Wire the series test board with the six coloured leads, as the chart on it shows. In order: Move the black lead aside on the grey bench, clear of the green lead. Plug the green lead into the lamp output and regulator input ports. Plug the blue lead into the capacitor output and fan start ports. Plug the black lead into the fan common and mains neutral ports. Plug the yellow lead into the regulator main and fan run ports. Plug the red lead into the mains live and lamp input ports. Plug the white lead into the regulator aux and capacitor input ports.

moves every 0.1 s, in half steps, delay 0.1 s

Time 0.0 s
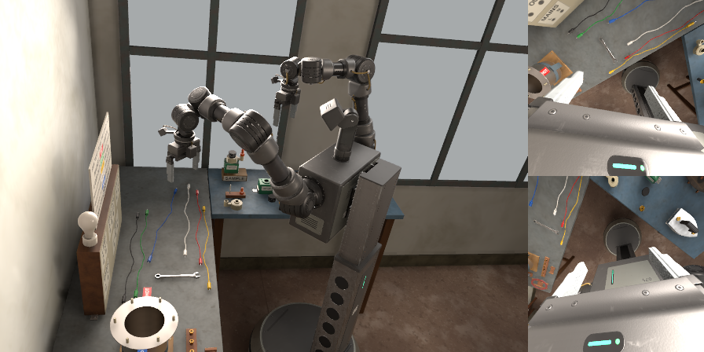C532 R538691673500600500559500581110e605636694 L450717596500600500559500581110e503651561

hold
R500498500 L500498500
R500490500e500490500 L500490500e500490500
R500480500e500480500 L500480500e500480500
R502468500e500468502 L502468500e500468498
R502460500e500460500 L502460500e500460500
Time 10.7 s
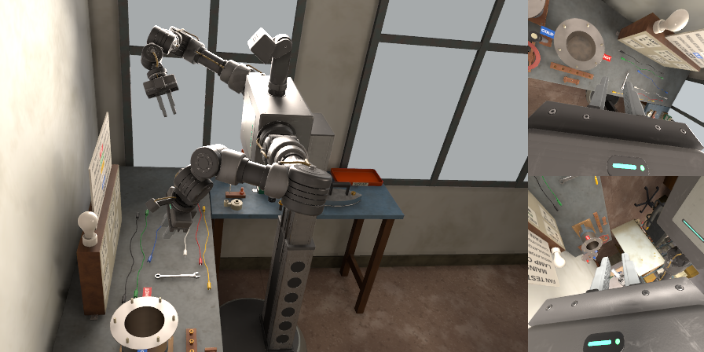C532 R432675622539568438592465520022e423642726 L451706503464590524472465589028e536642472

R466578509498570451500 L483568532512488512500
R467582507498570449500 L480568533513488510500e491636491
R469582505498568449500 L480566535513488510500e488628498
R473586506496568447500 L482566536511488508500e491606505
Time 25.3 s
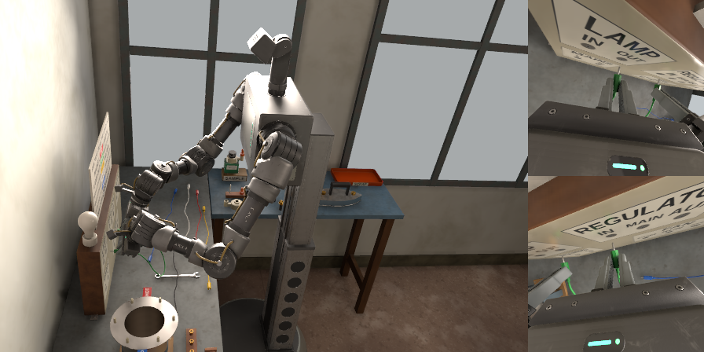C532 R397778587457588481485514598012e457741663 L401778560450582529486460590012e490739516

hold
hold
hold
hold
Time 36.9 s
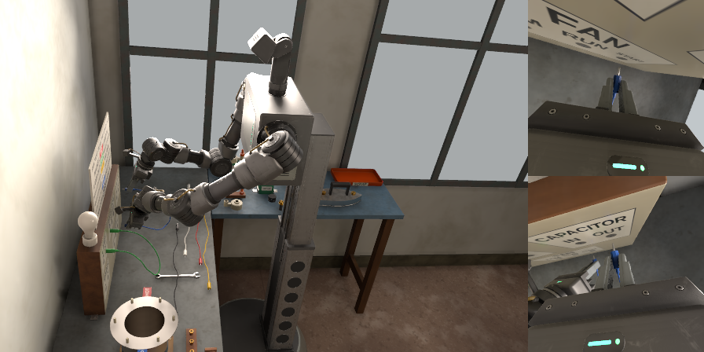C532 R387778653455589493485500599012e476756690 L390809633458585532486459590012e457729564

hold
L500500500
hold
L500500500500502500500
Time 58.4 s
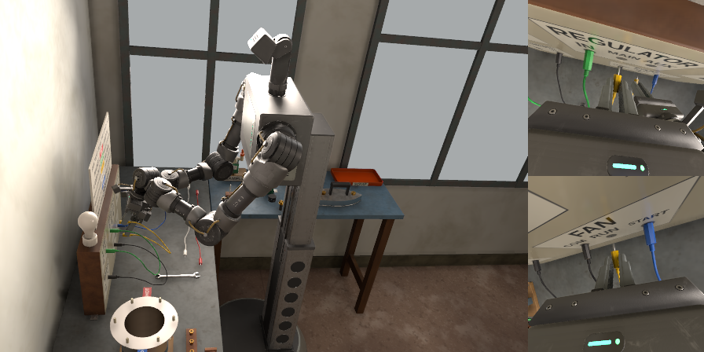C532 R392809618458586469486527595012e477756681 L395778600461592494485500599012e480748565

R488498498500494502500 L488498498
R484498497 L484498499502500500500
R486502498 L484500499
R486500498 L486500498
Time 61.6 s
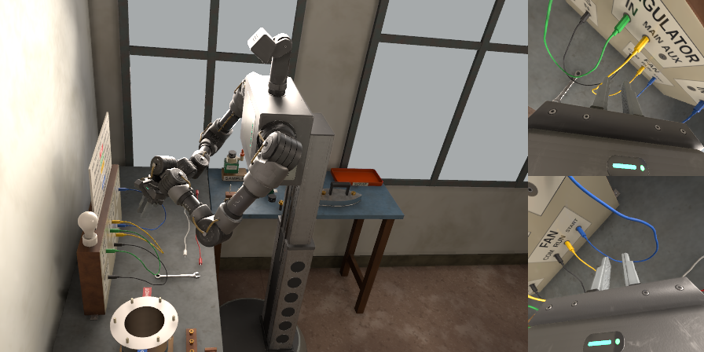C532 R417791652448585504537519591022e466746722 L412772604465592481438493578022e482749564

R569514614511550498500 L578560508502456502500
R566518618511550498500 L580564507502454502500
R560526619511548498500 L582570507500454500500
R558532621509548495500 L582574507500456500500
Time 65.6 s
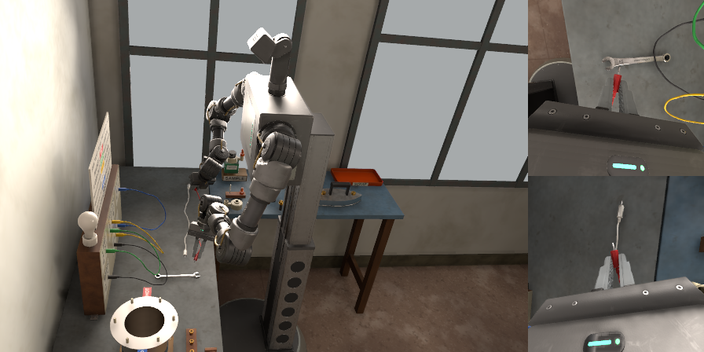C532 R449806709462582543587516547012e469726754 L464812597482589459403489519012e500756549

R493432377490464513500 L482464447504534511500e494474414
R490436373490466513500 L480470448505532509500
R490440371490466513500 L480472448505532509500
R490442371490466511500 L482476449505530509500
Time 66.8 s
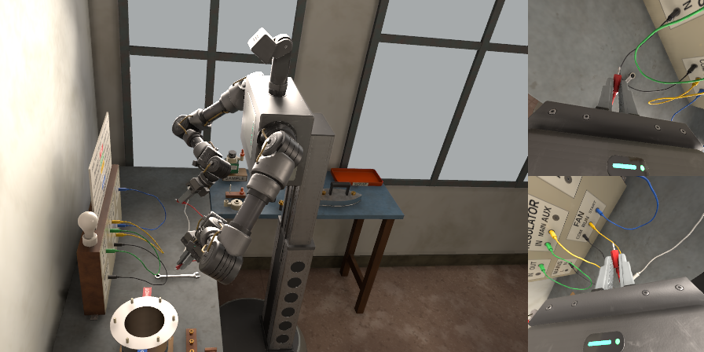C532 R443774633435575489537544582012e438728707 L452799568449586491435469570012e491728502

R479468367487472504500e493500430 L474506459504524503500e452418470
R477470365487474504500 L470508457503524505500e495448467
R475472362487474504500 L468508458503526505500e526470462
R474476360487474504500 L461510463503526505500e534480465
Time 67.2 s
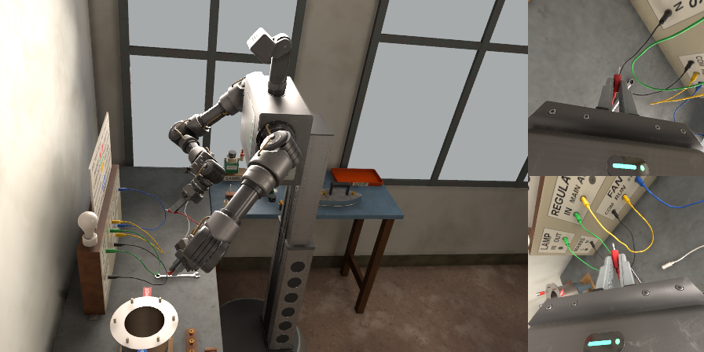C532 R438767606437572471520551583012e437729693 L446800560447585502448466579012e480712496

R469482363488474502500 L457514467504526503500
R463488364488474502500 L450520470504524503500
R459494366488476500500 L444524471504524503500
R450502367489476502500 L437526474504524503500
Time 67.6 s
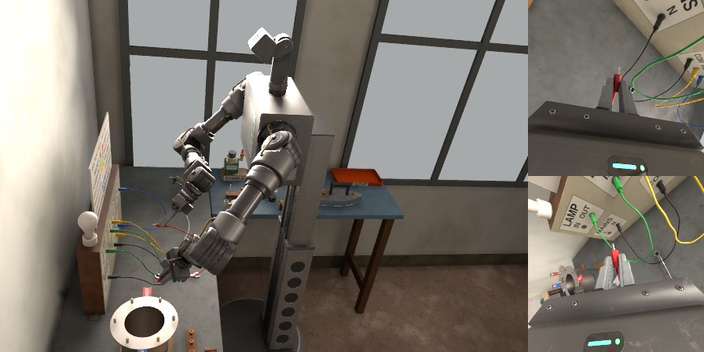C532 R432764579442568455505558582012e444735680 L437804554446583513464463585012e485708490

R446510370490478500500e528504424 L429528475504526503500
R434522380490480500500e510484423 L417528477504524503500e462494520
R420536392492482501500 L404528479502522502500e453498531
R411550423494486501500 L397516484502518502500e450498537
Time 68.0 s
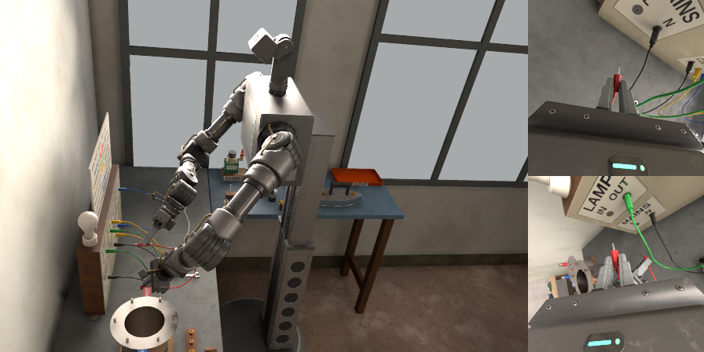C532 R420767553449565443493563578012e450736664 L423809548448582524479460589012e480706492

R412556458496490499500 L401504488502512500500e452496537
R429550487 L422492492500506500500
R453534503 L452488494
R477518506 L478490499
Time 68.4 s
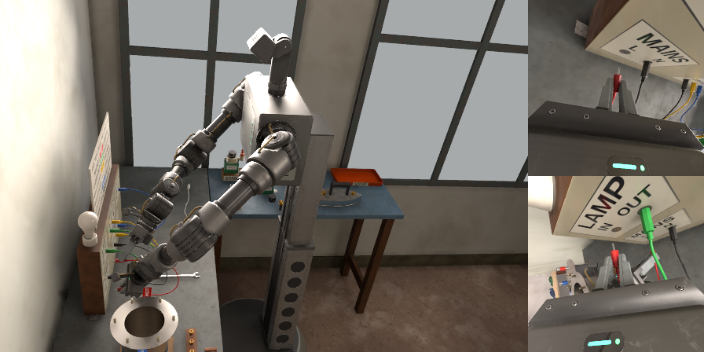C532 R405776545453563439489564576012e449730653 L405810546450581529486459590012e471705498

hold
hold
hold
hold
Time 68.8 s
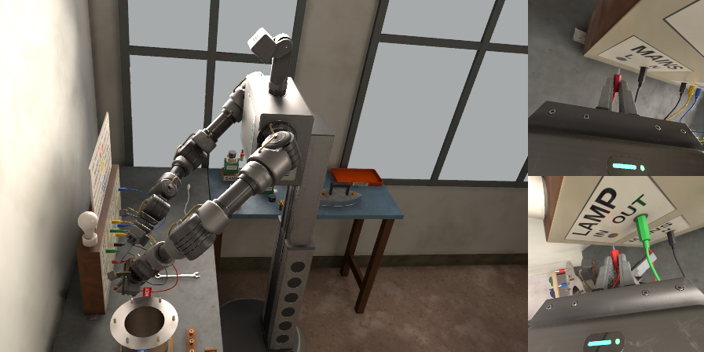C532 R403778545452563439489565576012e449730653 L403809546449581528487460591012e470705499

hold
hold
hold
hold
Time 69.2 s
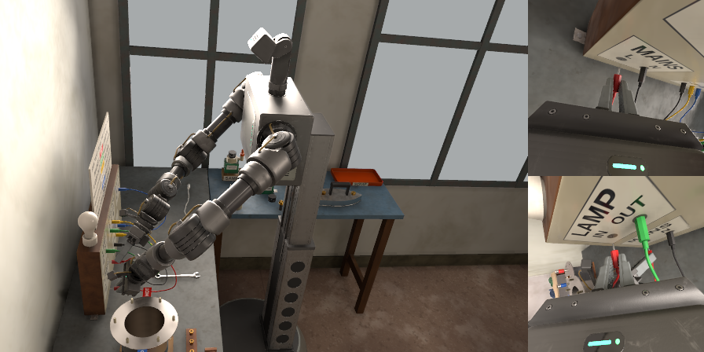C532 R403778545452563439489564576012e449730653 L403809546449581528486460591012e470705499

hold
hold
R494502501 L494498499
R488504500500498502500 L486498498502500498500
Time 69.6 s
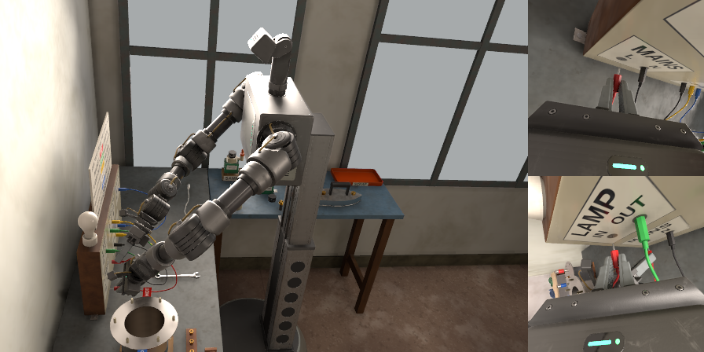C532 R403778545452563439489564576012e449730653 L403810546449581528486460591012e470705499

R484502499 L484498499
R486500500 L484498497
R486500500 L486498500
R486500498 L486498498
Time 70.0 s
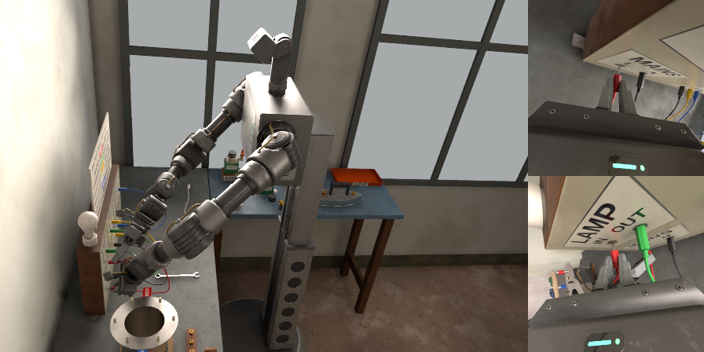C532 R400778545452563439488564575012e448729652 L400809545450581529486459590012e469705501

R484500497 L484498497
R482500497 L480498497
R478500497 L476498496500500502500
R476500496500502502500 L474500496499498504500
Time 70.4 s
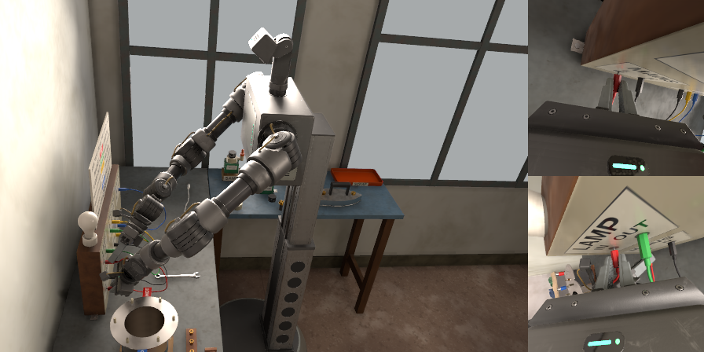C532 R397778545452563439488564576012e448727650 L397809545450582529486459590012e467705502

R472500496499504504500 L470500495
R472500496 L468498495501496506500
R470500495
hold
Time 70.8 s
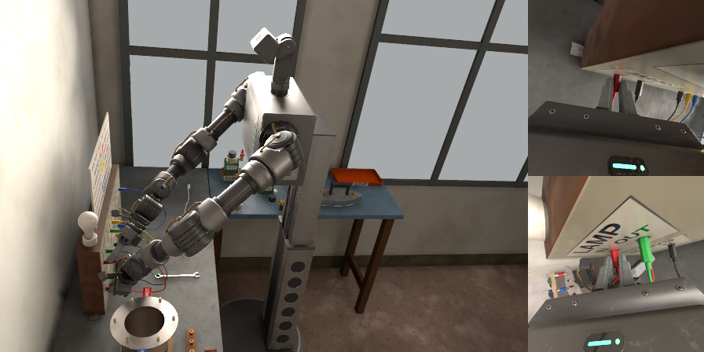C532 R396778545452564439488564576012e448726648 L396809545449581529487459590012e467706503

R470500497 L470498495499498504500
hold
hold
R484500499498502502500 L486498498500498502500e496494499
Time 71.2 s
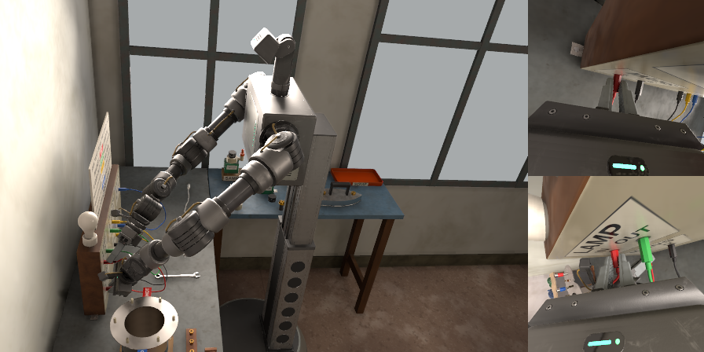C532 R396778545452564439488564576012e448726648 L396809545449581529487459590012e467706504

R498500502498500500510 L498498500500500500510e501490492
R500502502 L500498500e501492492
R500502502 L500500500
hold
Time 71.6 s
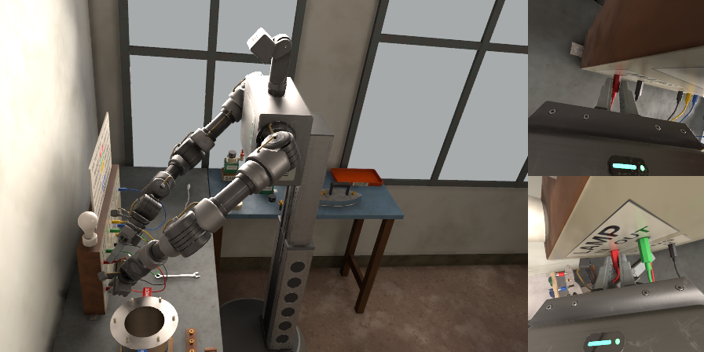C532 R396779545453564439488564576020e448727650 L396809545449581529487459590021e467705502

R502496498 L502500500
R504494503 L505496497
R506488511 L509492493498500498500
R512480526500502500500e488510537 L519486485488504496500
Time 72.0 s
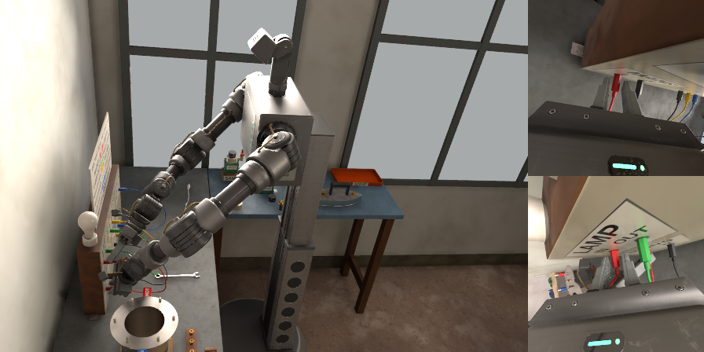C532 R397778545452563439488564576022e448727650 L397809544449581529487459590022e467705502

R517472543502504500500 L524484477477510494500
R517470555504508501500 L526486464465516492500
R514472563506512499500 L523492455455520491500e486472498
R511474571510516500500 L517498446451518490500
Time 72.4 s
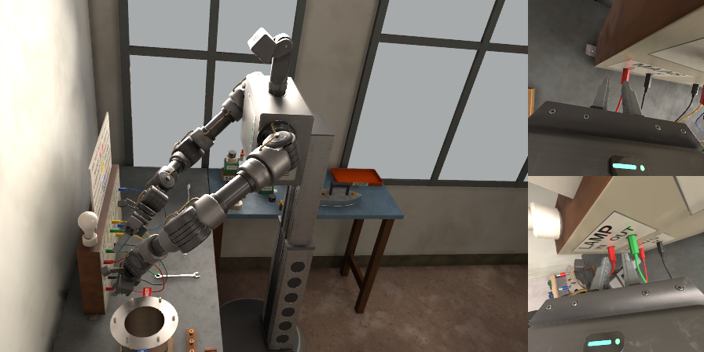C532 R400773554450564442491563577022e446730660 L401806539454587518493476597022e466699500

R509474580512520500500 L511502443449516492500
R512472591512524498500e502518553 L501504443454510495500
R511474597513526496500 L496506449462504498500e489508517
R508476588512522498500 L492506458470500499500e494516515
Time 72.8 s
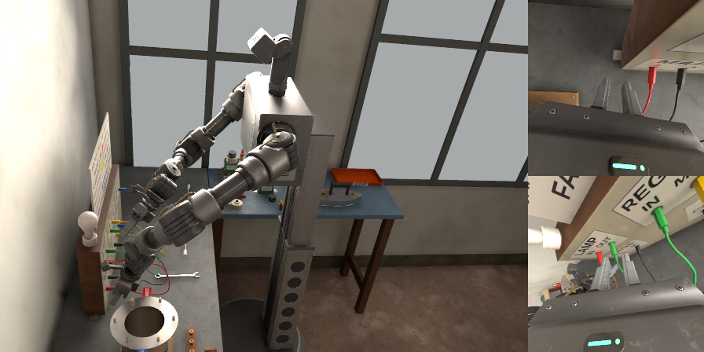C532 R402767570443569454503557582022e446735670 L403807528459591493502509600022e462696502

R507482568511518498500 L497506467478500499500
R504488541506512499500 L498504477486500500500
R501496520504506499500 L498502486492500501500
L501502496496500499500
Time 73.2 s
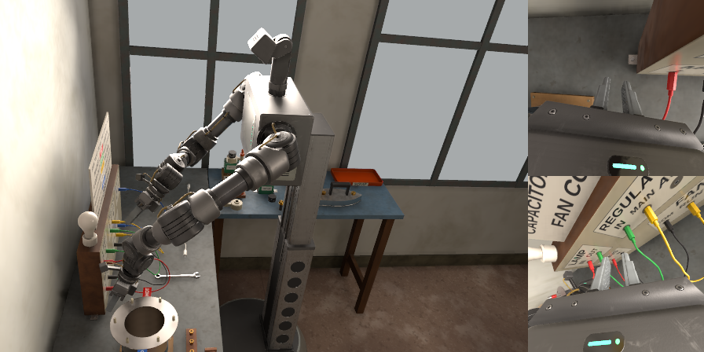C532 R403764583440572465512552585022e448739677 L402808522459589480502522597022e461698505

R500498502 L500500500
hold
hold
hold
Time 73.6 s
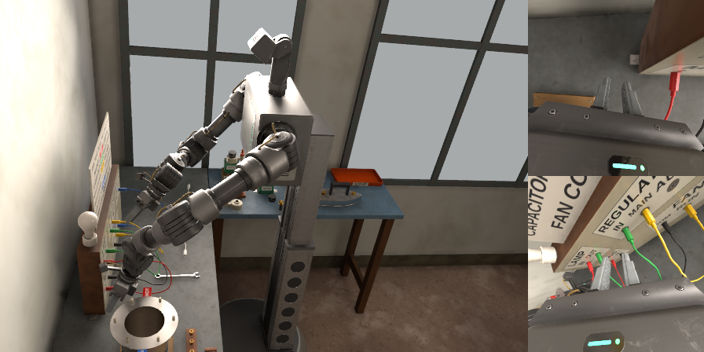C532 R403764583440572465513551585022e448739677 L402808521459589479502523597022e461698505

hold
hold
R500500500
hold
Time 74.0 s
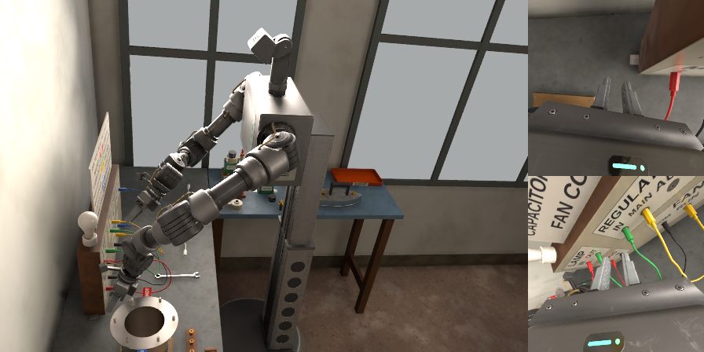C532 R403764583440572465513551585022e448739677 L402808521459589480502523597022e461698505

L502496500
L505484505502502500500
R500500500500502500500 L511466510504502501500
R503500505502504500500 L525442518510502502500
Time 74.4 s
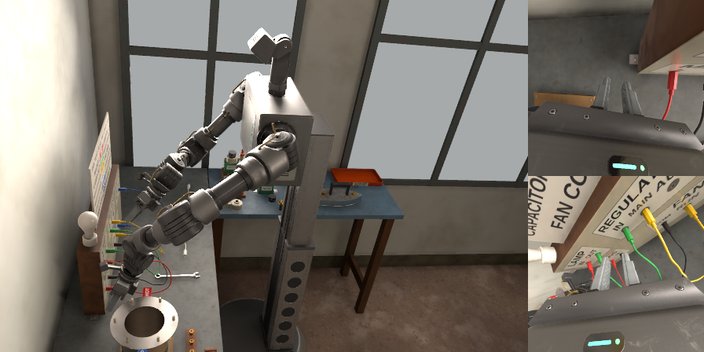C532 R403764583440572465513551585022e448739677 L402806522459589480503523597022e461698504

R506500511504506499500 L544422527518498503500e536444441
R514504527507512497500 L569414537527492506500e556446430
R521508546509518495500 L590420545531482507500e568460430
R527514573511524496500 L606440549533472509500e575482437
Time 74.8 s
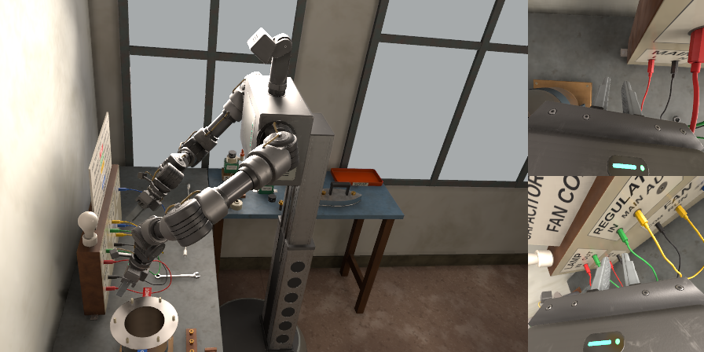C532 R405764586439574472519548585022e449739677 L412791528456590491499510600022e468689494

R532518592513528494500 L609462552533466511500e570502453
R535524611513530492500 L607484554529460511500
R535532623514530490500 L601500553525454510500
R533536633514530490500 L593512551521452509500
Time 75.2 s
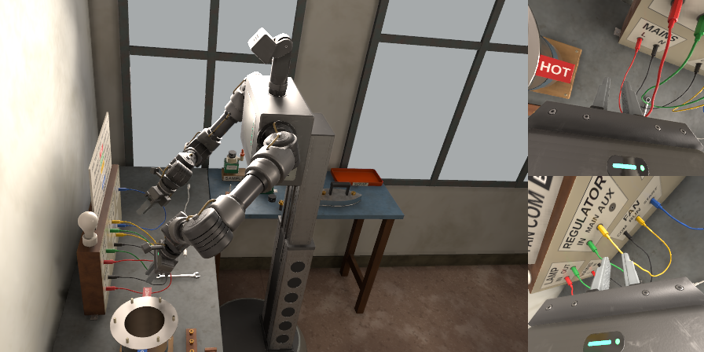C532 R411768605439578489537540584022e452743684 L433784537451587498475488596022e481688484

R529538634514530490500 L583522550515452508500
R527540636514530490500 L575528550511454508500
R524542631512528490500 L564532553509456508500e523598534
R518538614509524491500 L551530547505460505500e556612531
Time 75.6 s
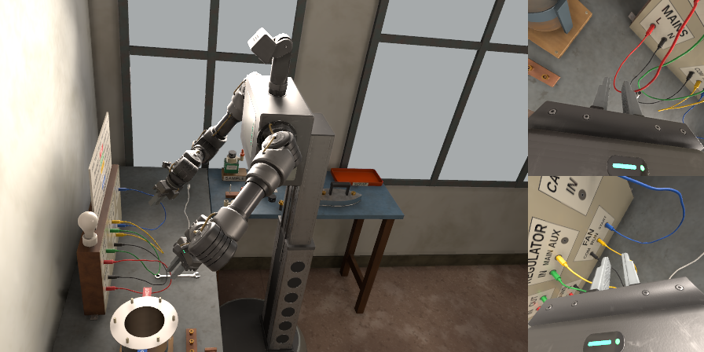C532 R417776631444583508555530578022e459747700 L449789547448585490447477581022e485701486

R515534598507520493500 L541528537504466503500e555602533
R512532589507518493500 L533524532502468502500e530578539
R510540605508522491500 L530530543502464500500e514578555
R505548620508524489500 L532538554500456498500e515588571
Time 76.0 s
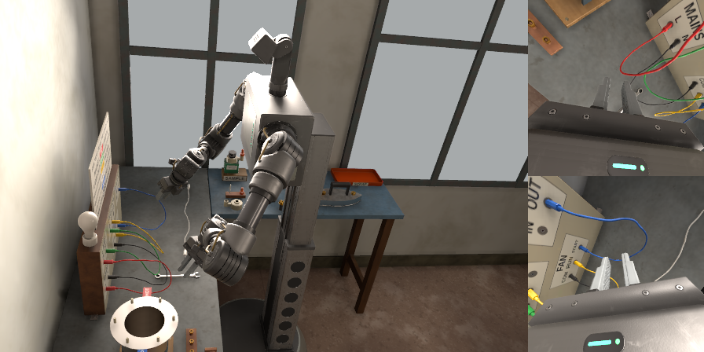C532 R420783651451585520567523571022e466749713 L458794555450584479429474565022e494720493

R503556632508526489500 L531544562501452496500e519594586
R501558632506526489500 L528544565499450496500
R497560631506526489500 L522546566499448492500
R492562624506524489500 L513546569502446490500
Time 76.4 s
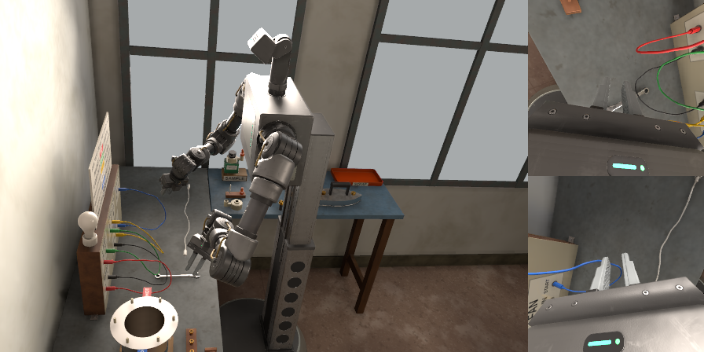C532 R420794677462587531580514558022e476749727 L463803567462586464411476538022e498738509

R487566621506524489500 L502546573504446486500
R484568615504522488500 L494544578504446485500
R479566604504522490500 L485540581505444483500
R478564590504520490500 L479538582507446481500
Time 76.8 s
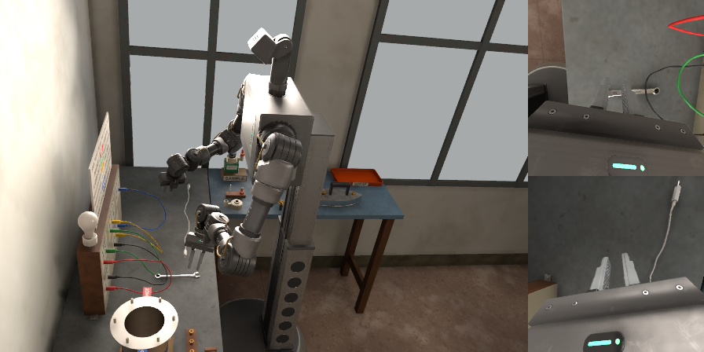C532 R418807701475589539589505545022e487750733 L464812582487589457401486501022e503753532

R479556566503514492500 L472532573509452481500
R483548542501510494500 L470526560510460485500
R489534520500506498500 L477518541508474491500
R495520507 L486514522505486497500
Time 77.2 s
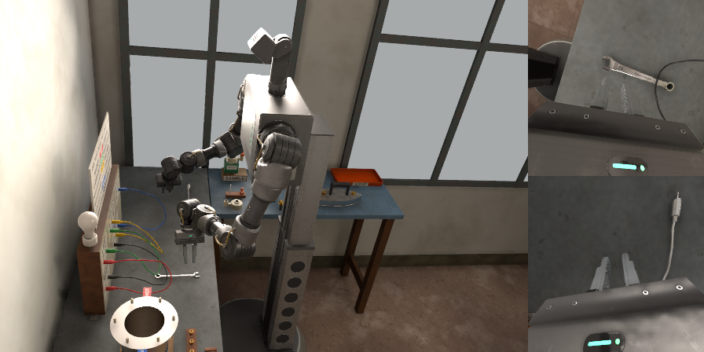C532 R414818714484589542593500536022e489752729 L458818596512592462405499469022e503758557

L495508507
hold
hold
R498500498
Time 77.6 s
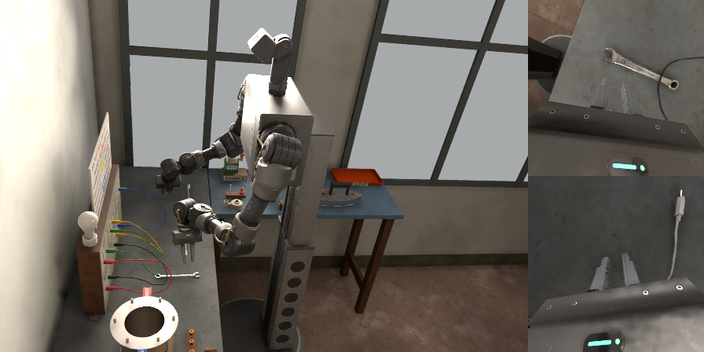C532 R414820714484589542594500535022e488752728 L457820597514592463406500465022e502758562

hold
hold
B500500499
B500500489
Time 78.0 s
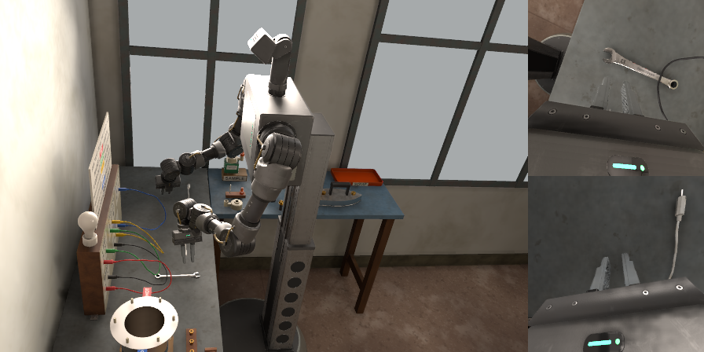C532 R414820714484589542594500535022e488752728 L457820597513592463406500466022e502758562

B500500472
R502500502 L500500502 B500500453
B500500442
R504500504 B500500438
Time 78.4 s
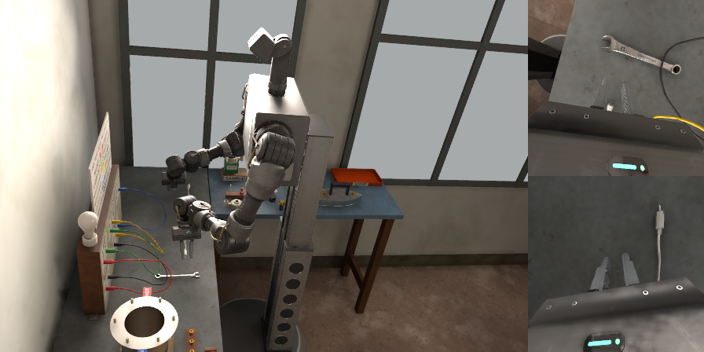C532 R422820725488589544596500526022e495752731 L454820604510592462403500474022e498758565

R502500502 B500500442
B500500454
B500500472
R498498496
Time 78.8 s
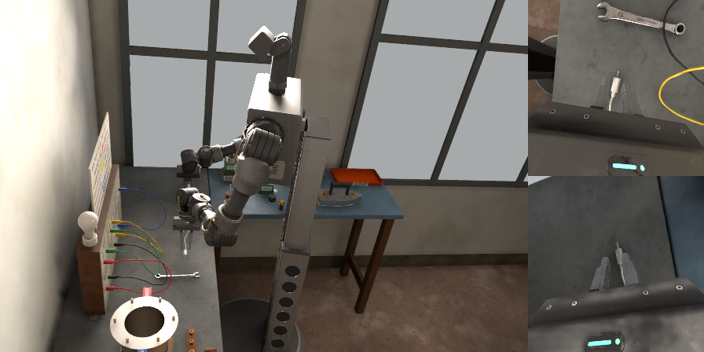C532 R438820741494589545599500512022e513752737 L452820618504592461401500489022e487758572

R496500496
L500500498
hold
hold
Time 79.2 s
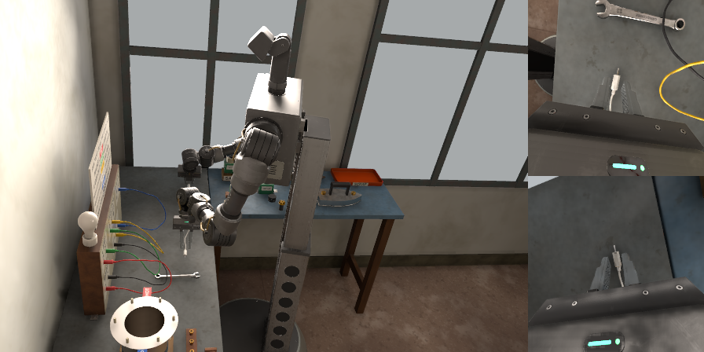C532 R438820742495589545599500511022e514752737 L451820618504592461400500490022e486758573

hold
R500510500 L500510500
R500520498 L498522500
R500528498 L498530500
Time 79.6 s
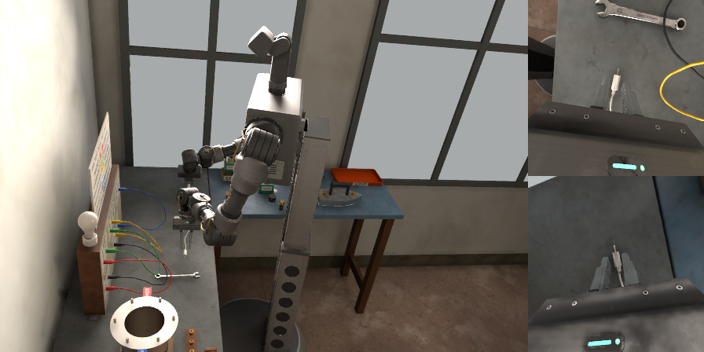C532 R438821742495589545599500511022e514752737 L451821618504592461401500490022e487758573

R500528500 L498528500
R500522500 L500522500
R500514500 L500514500
hold
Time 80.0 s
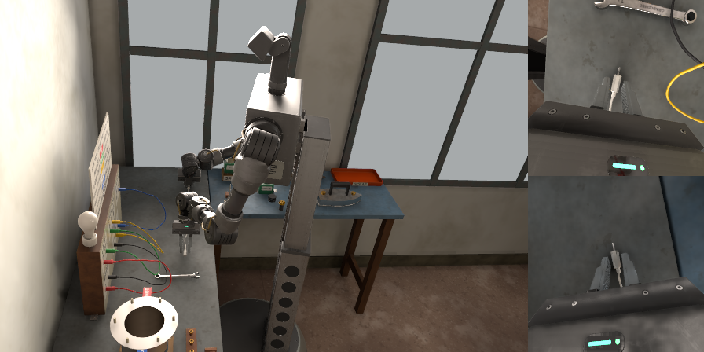C532 R438826742495589545599500511022e513753736 L451826618504592461401500490022e487758575

R500504498500502500478 L500504498500500500478
hold
hold
hold
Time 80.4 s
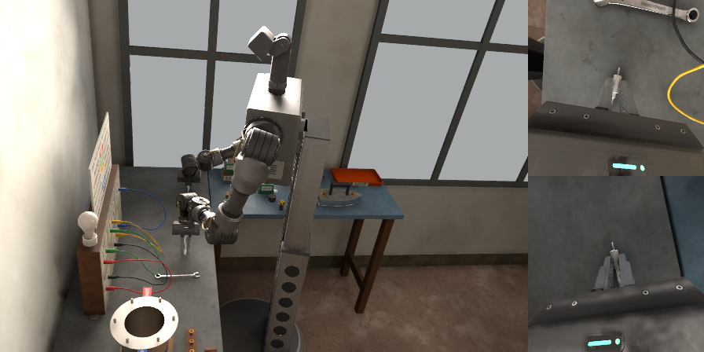C532 R438827741495589545600500510012e512753735 L451827618504592461401500490012e488758575

R500498500500498500500 L500498500
R502488500500496500500 L500490500500502500500
R502478496500492502500 L500478500500508500500
R501464486501480506500 L494466501500518502500
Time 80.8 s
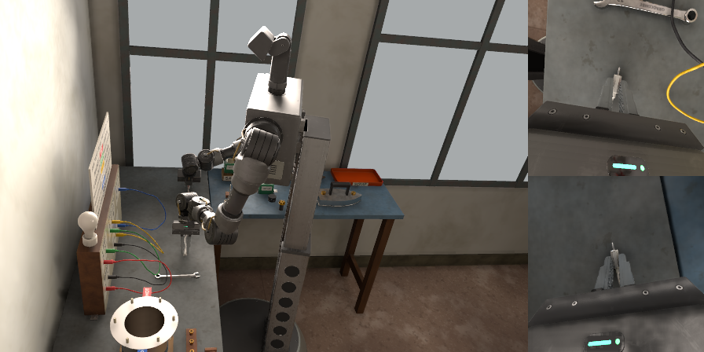C532 R438825741494589545599500512012e512753736 L451826618504592461400500491012e488758575

R501452472499466510500 L490458499500530504500
R502444454497454514500 L484452499500540504500
R500442438496450516500 L480452498500546504500
R499442426496448516500 L474454498500546504500
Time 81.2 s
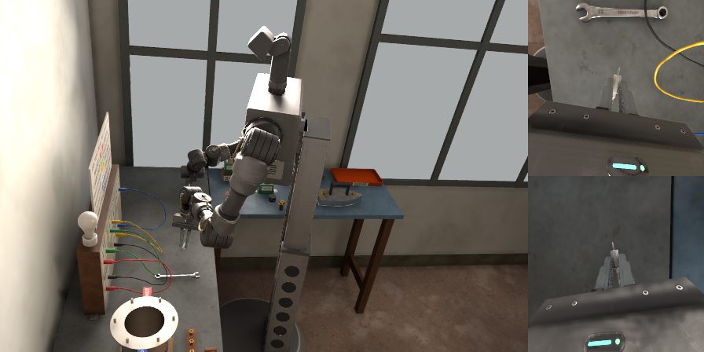C532 R438816735477588541593508535012e519750743 L449817618493592461401498513012e484757569

R496442418493448515500 L470456497502546504500
R494444412491450515500e498470542 L470456497502546502500
R493444406491450513500e493476531 L468456497502546504500
R491444402491450513500e493488515 L466456497500544504500
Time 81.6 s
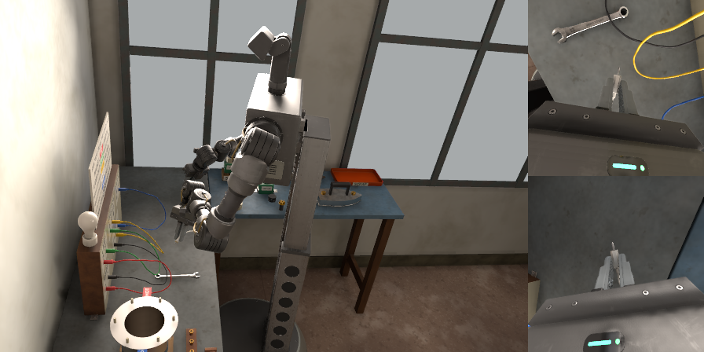C532 R438804718456586525574519564012e521743753 L443808617479592467410495544012e480756562

R487446399489452511500e505510487 L464458497502544504500
R482448395489454509500e509528463 L462456500502542502500
R478446396489456507500e499540442 L460456498502542502500
R474448390488456505500e477548424 L457456496502540504500
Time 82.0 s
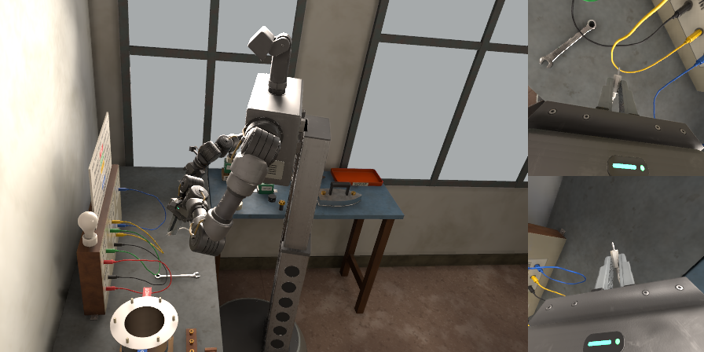C532 R435793698445584503548529583012e520744752 L436799617468592477427492568012e477754556

R470452392488458503500e442542419 L455458494502540504500
R464456389490458501500 L451458494504538502500
R458458389492460501500 L449458497504538502500
R448460390492462499500e361484455 L447460497502536502500
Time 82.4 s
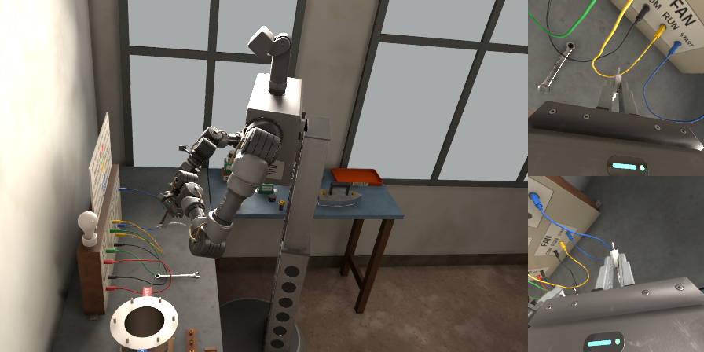C532 R429783676445581480521536591012e511751737 L427791616462592489449489585012e478754552

R442464391492464497500e349458478 L443458497502534502500
R432470396494466497500e359452469 L439462496502532502500
R420474399496468496500e380460445 L431462494502530502500
R409482406498472496500e399464427 L425468493502528502500
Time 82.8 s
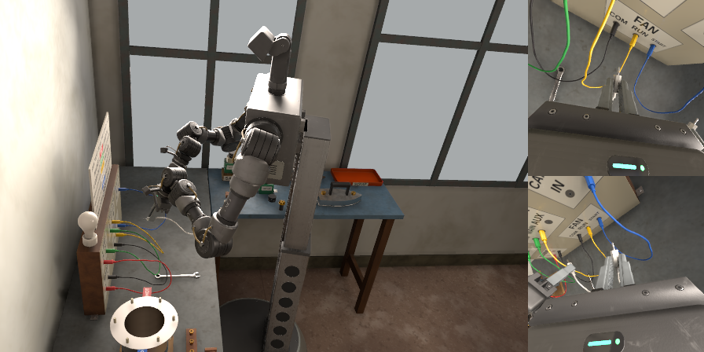C532 R417777655453581464499540592012e484746730 L415783615460592500470487595012e482756556

R398492417500478498500e411462428 L421472489502524502500
R398506441500486498500 L423484489500516502500
R404514467500492500500 L425492491500508502500
R427516489 L441498493500504500500
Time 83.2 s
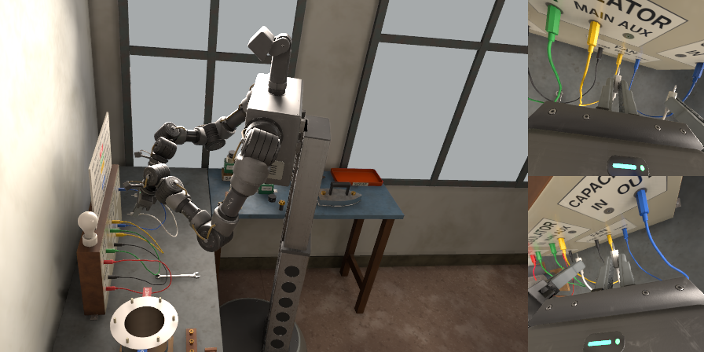C532 R397776640461582458487541590012e466739716 L400778613460591506484486598012e483757568

R452514498 L463502495
R478508504 L486500499
hold
L502498500
